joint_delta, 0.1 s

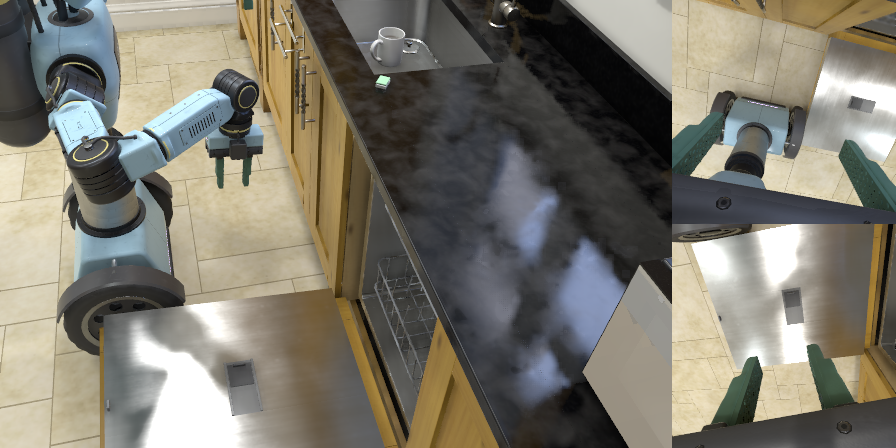R joints 141 80 -128 115 -80 107 -62, 322 -442 592, -10 -12 -99, 99 7 -11, 43. L joints 141 -16 -120 35 -28 109 -132, 416 -68 836, 0 0 -100, 0 -100 0, 110. Torso joints 16. Camera 220 -1537 1504, 21 69 -69, 97 -25 5

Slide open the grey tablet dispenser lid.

R432540493537429463702500 L500500500499500501500500
